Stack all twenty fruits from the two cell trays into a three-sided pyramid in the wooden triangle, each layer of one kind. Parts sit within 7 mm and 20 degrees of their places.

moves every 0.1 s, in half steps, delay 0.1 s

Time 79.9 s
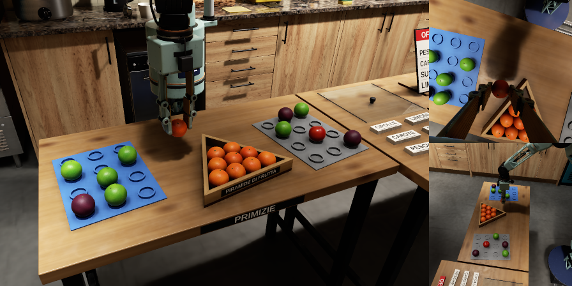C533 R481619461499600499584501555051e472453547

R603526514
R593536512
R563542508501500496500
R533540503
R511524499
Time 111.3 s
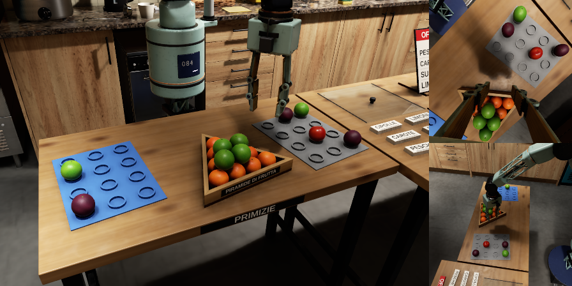C533 R544609475500600498587499452066e508450558

R566506586
R565508588504502499500
R565512588
R566514586503502499500
R564516587
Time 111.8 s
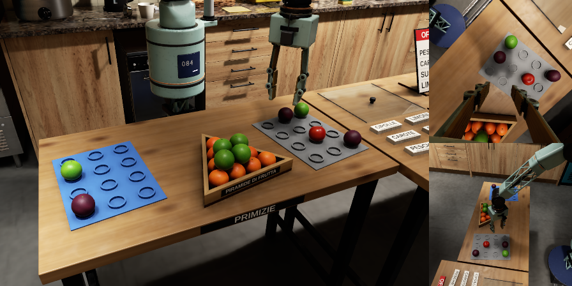C533 R562612498500600499587500450066e519443570

R564518585
R565522583503502499500
R562528584
R558536579
R553542569
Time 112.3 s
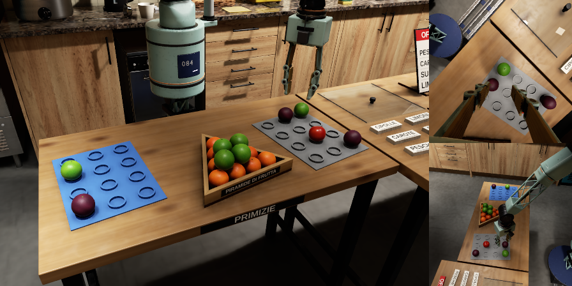C533 R579618521499600498586500449066e532441581

R537544548
R519540525
R506524508
R501508503
hold
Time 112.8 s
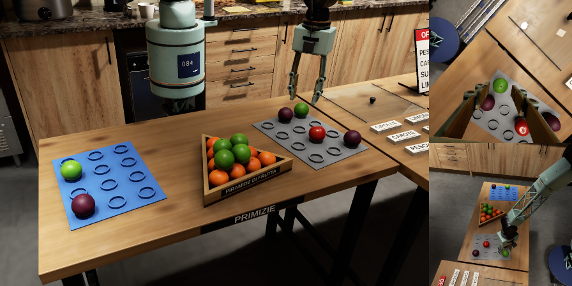C533 R586627531500600499586500449066e541446583

hold
R500524500
R500544500502502501500
R501552498
R500540500
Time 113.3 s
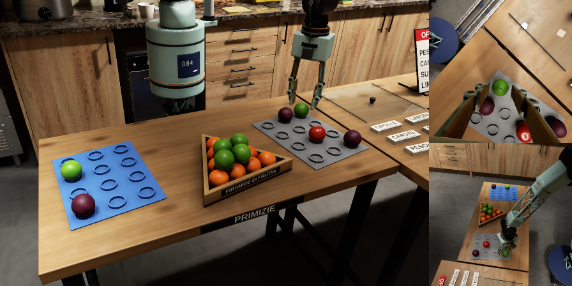C533 R586634530499600501585501448066e544451579

R500524500
R501514498499500497482
R500504500
R500504500
hold
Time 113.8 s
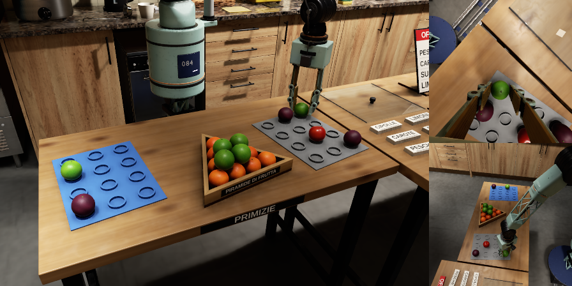C533 R586638530501600500585500448052e545453577

hold
hold
R500500500500500500497
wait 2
R498478499
R496456494
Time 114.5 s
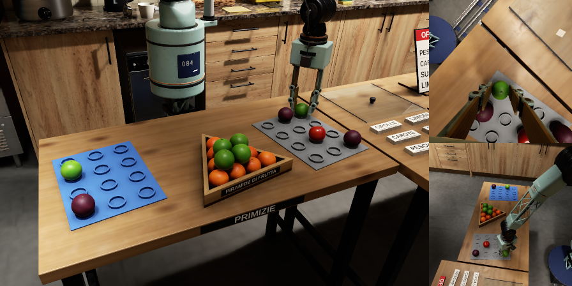C533 R586637530501600500585500448050e544452578

R483438475500504500500
R470436450500510500500
R458444431502520501500
R453454421502528501500
R448468415499532502500
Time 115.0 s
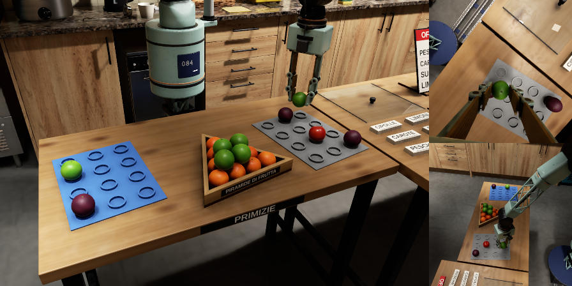C533 R579622519501600500579500439050e535446578

R445472412499532502500
R445478412499532502500
R446482410497532501500
R445484412497532501500
R446486410497532501500
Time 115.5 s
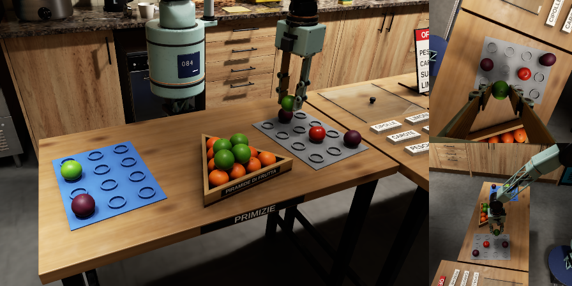C533 R564616495501600501557501418050e523448568

R445492407497532501500
R444494409497532501500
R444496409496532501500
R446500410496532501500
R446504410497530501500
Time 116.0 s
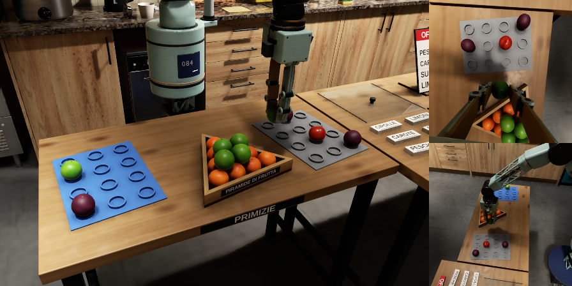C533 R547613468501600502526501404050e511457553

R446510410497530501500
R448518415496528501500
R454524423496522501500
R468532445496512501500
R481532468
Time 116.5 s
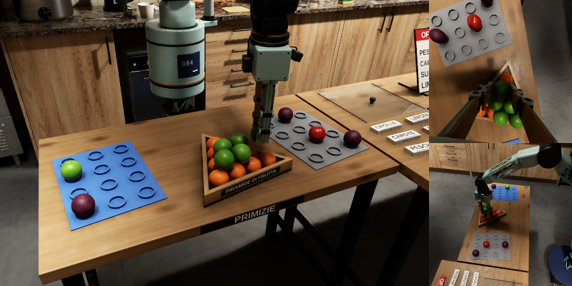C533 R534619447501600502504502400050e503471541

R494520487
hold
hold
hold
R500516500
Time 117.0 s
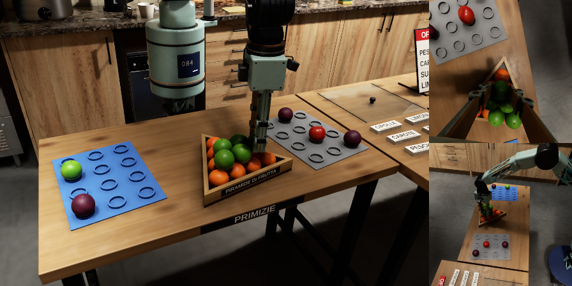C533 R533621445500600500505500400050e503472540

R500530500
R501528498
R502510501499500502513
R500502500
hold
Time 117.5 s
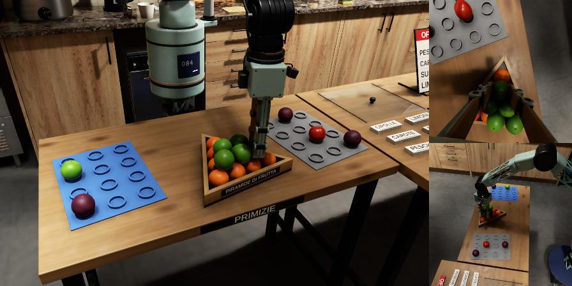C533 R533626445500600500505500400050e504475538

hold
hold
hold
hold
hold
R502476501
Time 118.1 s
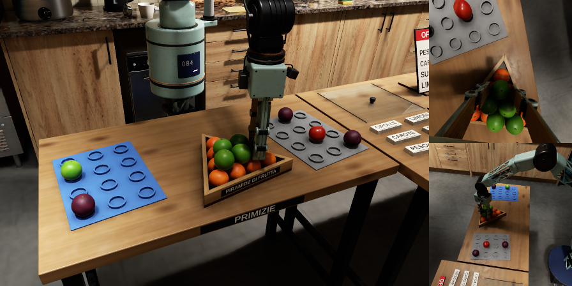C533 R533626445500600500505500400063e504475538

R496454501500500500504
R471438499
R443440493501494498500
R414454492501484498500
R398470491502476501500
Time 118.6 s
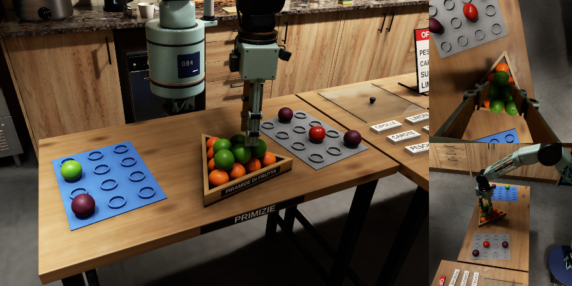C533 R522612444500600499510499401067e496465542

R391486491502470501500
R391488491502466501500
R389490490499464502500
R390498488499464502500
R391500491501466503500
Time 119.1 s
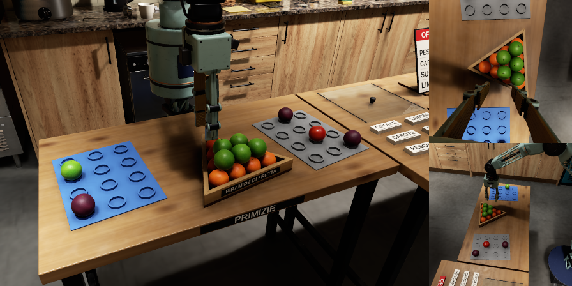C533 R495610442501600499538499408067e482462542

R389500490501466503500
R389502490501466503500
R389504490499466502500
R394506489499464502500
R391508491499464502500
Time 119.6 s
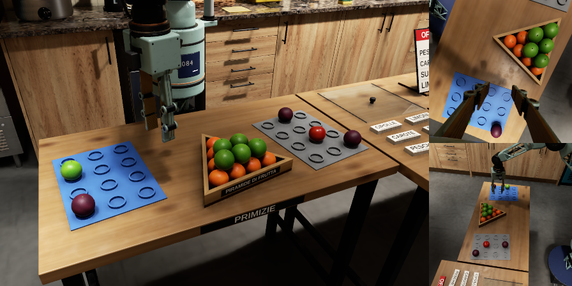C533 R465610440501600500566499425067e465462540

R391510491499466504500
R389512490499466504500
R392514489499466502500
R392518489499466502500
R393524491499464502500
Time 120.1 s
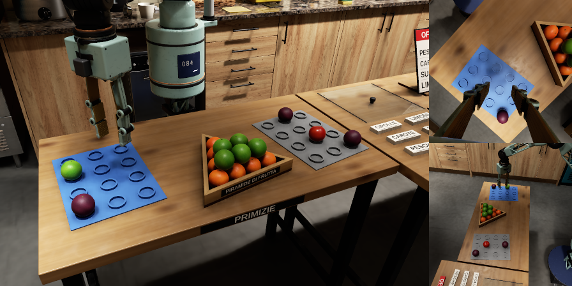C533 R435613437501600500587499452067e447466538

R396528490499466504500
R400536490499472504500
R412542491499480504500
R441546495497488501500
R467542497
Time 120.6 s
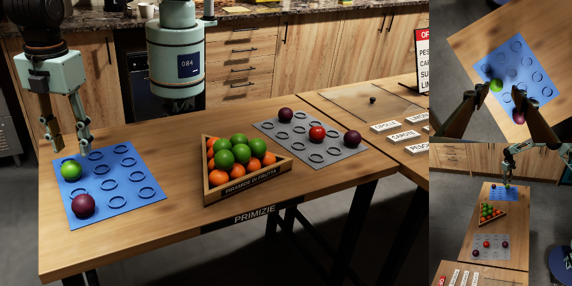C533 R409622435501600501597499476067e431477534

R488524498
R498508499499500504500
hold
hold
R502524501
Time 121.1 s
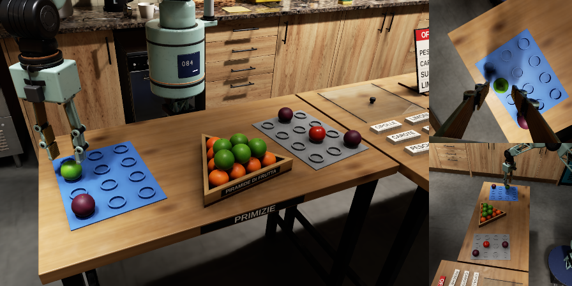C533 R406627435500600500597500477067e429480533

R503544499
R501552498
R500540500
R500526500
R500516500500500500481
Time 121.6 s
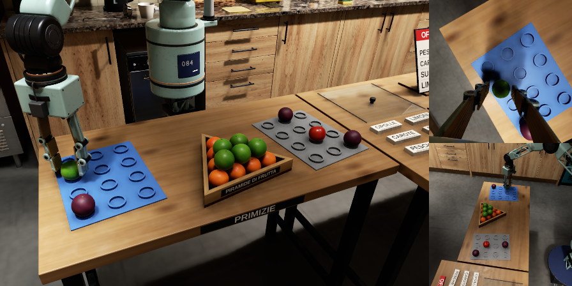C533 R407638435500600500597500477067e428486530

hold
R500502500
hold
hold
hold
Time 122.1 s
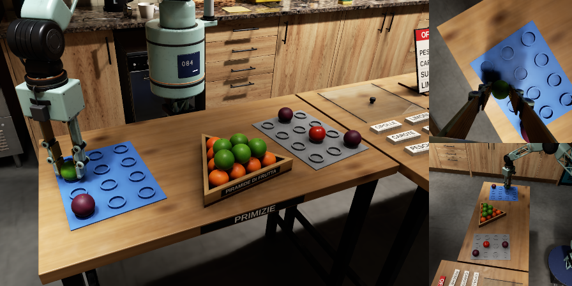C533 R406639435500600500597500477051e428487529

R500498500500500500497
hold
hold
R500500500
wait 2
R502478501
R509456503
R537442508500496500500
R569446515500492500500
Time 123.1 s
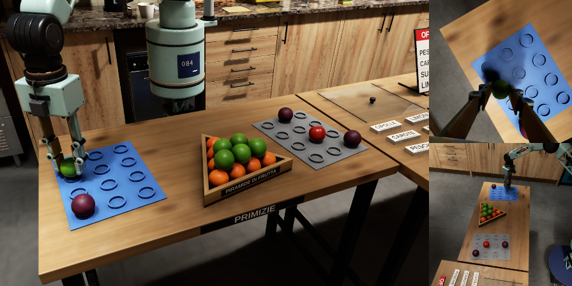C533 R407634435500600500597500477050e429484531

R590452520499484502500
R597458524502478501500
R602470524503474499500
R602474522503474499500
R604476524503474499500
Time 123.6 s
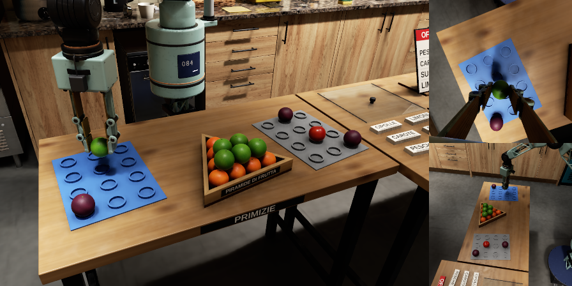C533 R431622440499600499600501493050e444469537

R604480524503474499500
R604484524503474499500
R604484523503474499500
R606486525503474499500
R604488524501474498500
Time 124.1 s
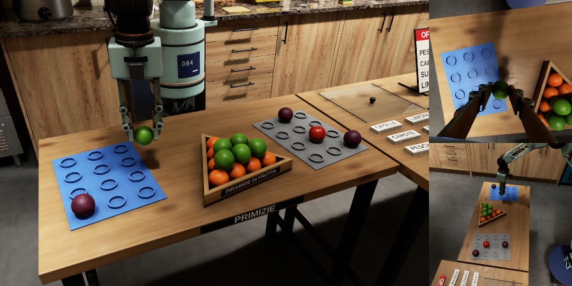C533 R462616447499600499598502521050e464459542

R604492524501474496500
R604496524503474497500
R606500525503474499500
R606502525501476498500
R602510522501478498500
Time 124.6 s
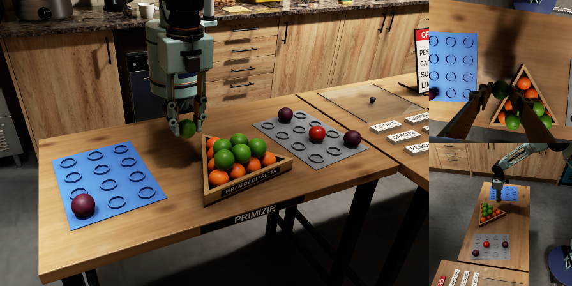C533 R491615454499600500590502544050e481456546

R592520521501482496500
R566528516501490496500
R537528510
R514520503
R504508501501500498500
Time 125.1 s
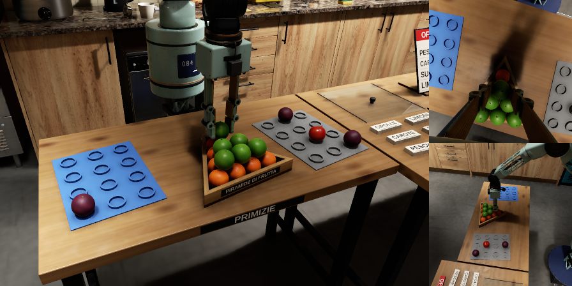C533 R509620458499600500584501554050e490458546

hold
hold
R498516499
R500530500501500498500
R501528498
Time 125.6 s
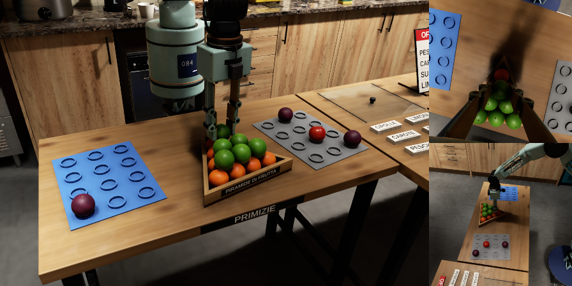C533 R509624458500600500584500554050e490461544

R500510500500500500513
R500502500
hold
hold
hold
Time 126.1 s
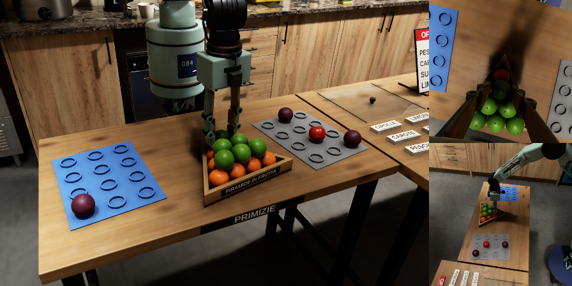C533 R509626458500600500584500554063e490462543

hold
R500478500
R496454499500500500504
R477438486
R456440468500502500500
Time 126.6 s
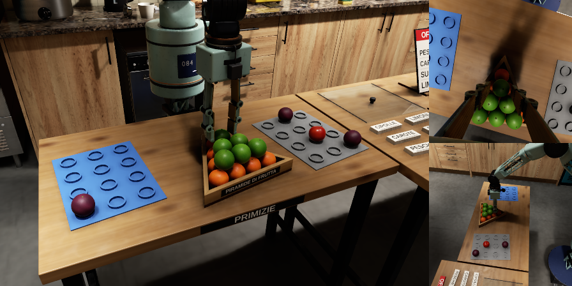C533 R507618457500600500584500554067e488458546

R434456452500508500500
R418474443500510500500
R411490438500512500500
R409496438500512500500
R410498436500512500500
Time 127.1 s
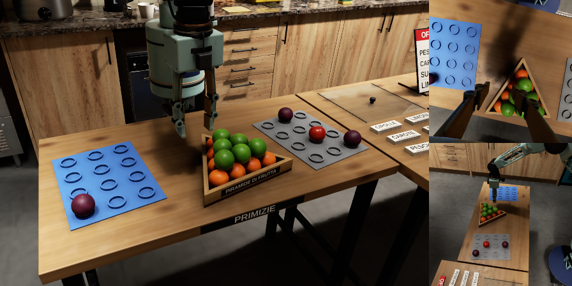C533 R488611444500600500588500547067e478460542

R410504436499514502500
R410508436497514501500
R411510438497512501500
R409510438497512503500
R411516438497514503500
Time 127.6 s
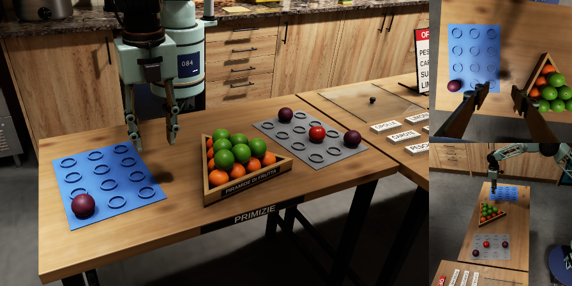C533 R461612425501600502594499535067e461477531

R413518439496514501500
R412520436496512501500
R412524436497512503500
R413530439497512503500
R420538443497512501500
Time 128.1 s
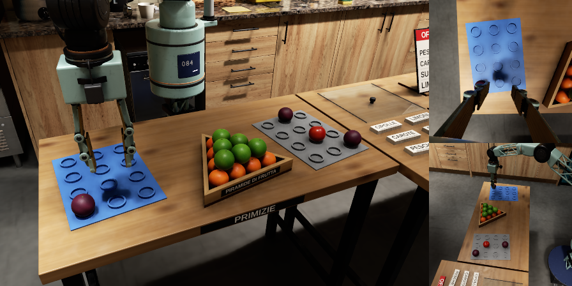C533 R440616410501600502597499524067e450494523

R425542447496510501500
R448546461
R472538478497502503500
R490524486
hold
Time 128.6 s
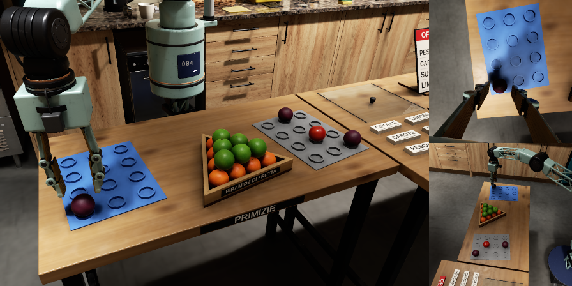C533 R426626401501600501598499519067e440521516

hold
hold
hold
hold
R500524500
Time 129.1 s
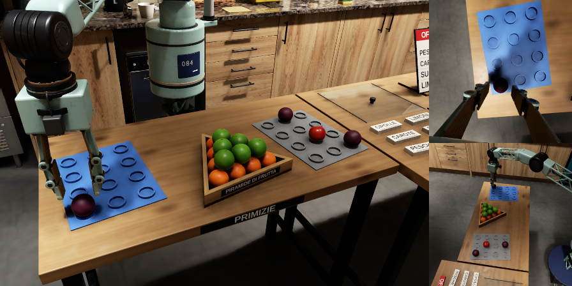C533 R425627400500600500598500519067e440522515

R500546500
R500554500
R502540501
R500522500
R501514498498500499482
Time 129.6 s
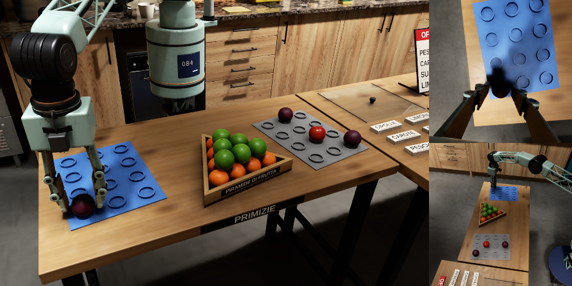C533 R426637400500600501598500519067e440527515

R500506500
R500504500
hold
hold
hold
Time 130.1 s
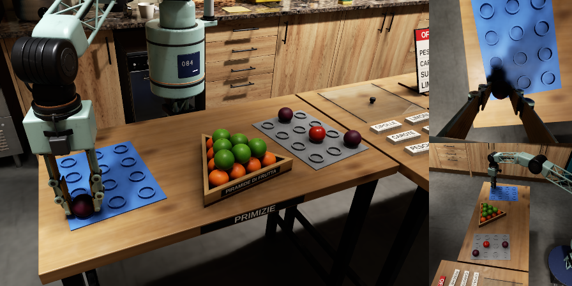C533 R426639400500600500598500519051e440527515

hold
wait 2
R500478500
R506458502
R529440514
R553440524
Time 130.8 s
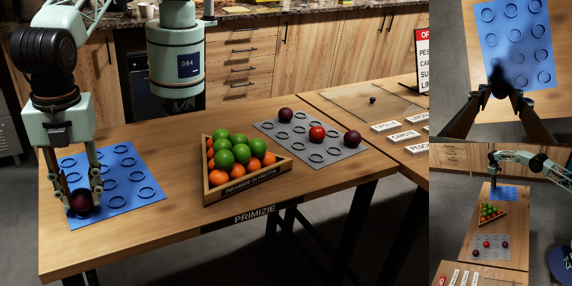C533 R428631401501600499598499518051e442519516

R574440531
R581448534502498501500
R585458537
R587462538
R590464539
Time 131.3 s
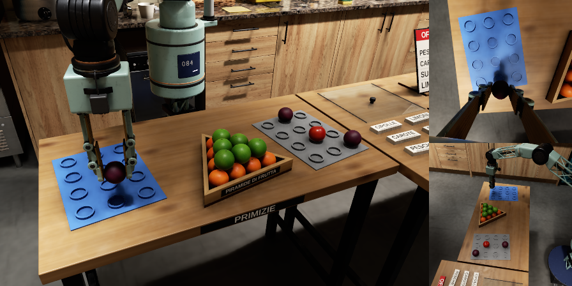C533 R447619409500600499598500519051e452498521

R590466539
R590468539503498499500
R590472539
R592476540
R592478540
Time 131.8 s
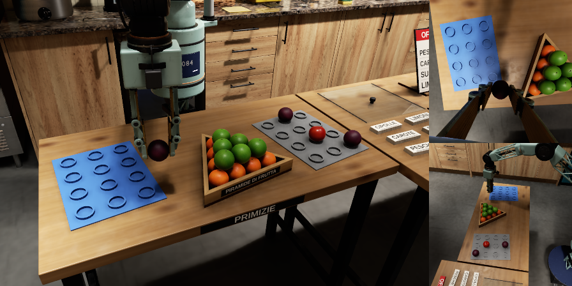C533 R472611420500600499598501520051e466481529

R592480540503498499500
R592480540
R592486540
R592490540
R590500539503498499500
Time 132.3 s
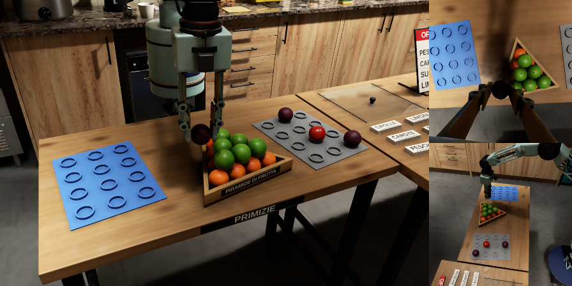C533 R498606431499600499598501521051e481470536

R581510536
R557520526
R533526513
R513518504
hold
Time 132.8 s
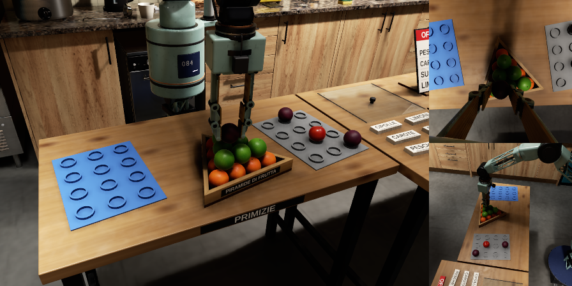C533 R514610438499600500598501522051e492468539

R500498500
hold
R500504500
R500516500
R500528500
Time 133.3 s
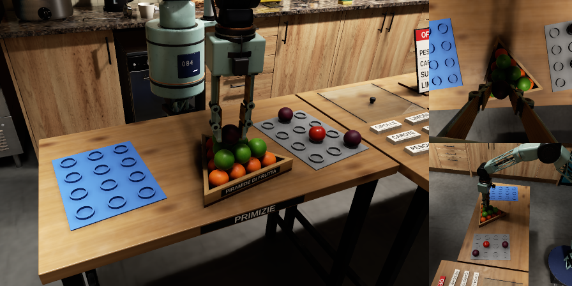C533 R514611437500600500598500522051e491469539

R500526500
R500512500500500500512
hold
R500502500
hold
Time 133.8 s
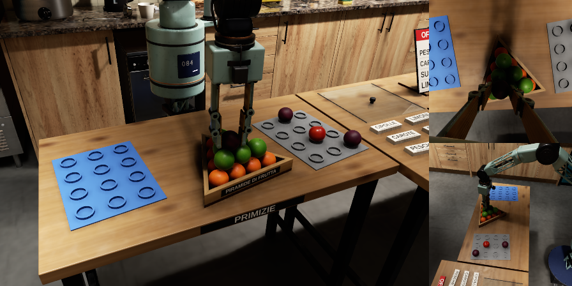C533 R514615437500600500598500522063e492471537

hold
hold
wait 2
R500478500
R503456505500500500504
R515440524
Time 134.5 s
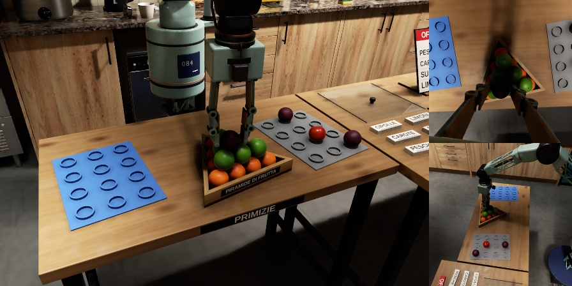C533 R514613437500600500598500522063e492471538

R531444546
R546462570500500500500
R554484584
R558500589502502501500
R560504590
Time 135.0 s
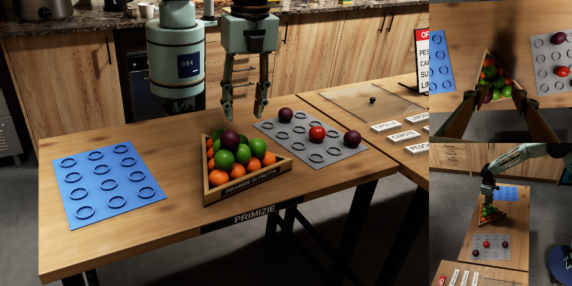C533 R525603454500600498598500521067e496456549

R560510590
R559514588
R557516587
R559518588
R559522588504502499500
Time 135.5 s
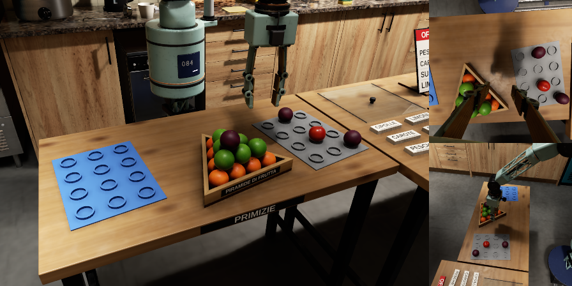C533 R541606478500600498598501521067e506445562

R557524587
R557526587
R557528587
R556532584503502499500
R555536582
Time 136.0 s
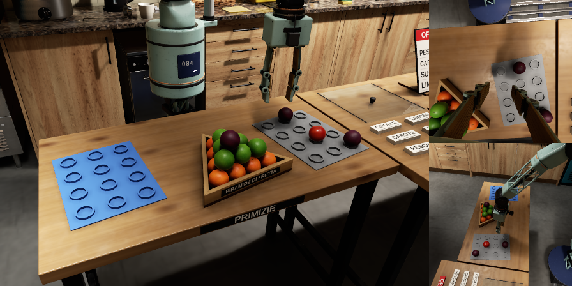C533 R559614504499600499598501519067e520441573

R552542577
R546548570
R532546549
R518540527
R507522511
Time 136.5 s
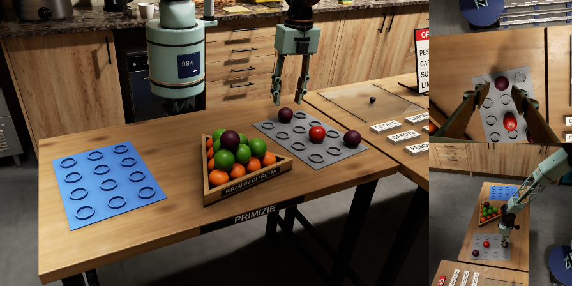C533 R569626520499600499598501519067e531445576

R501506503
hold
hold
R500522500
R500544500
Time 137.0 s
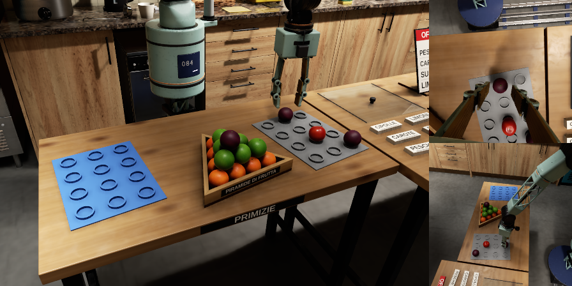C533 R570628520500600500598500519067e531446575

R501552498
R500540500
R500524500
R500514500501500498482
R500504500
